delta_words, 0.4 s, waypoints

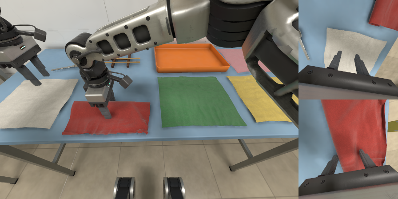R -142 331 255, 1 100 0, 2 0 -100, 66. L -387 255 329, 0 100 0, 2 0 -100, 41. Base. Head 0 49. Camera 345, 0 75 66, 100 0 0

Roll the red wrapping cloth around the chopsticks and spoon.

R up 1 away 1 tipaway 0 close 6 L right 0 B500500500 E500500
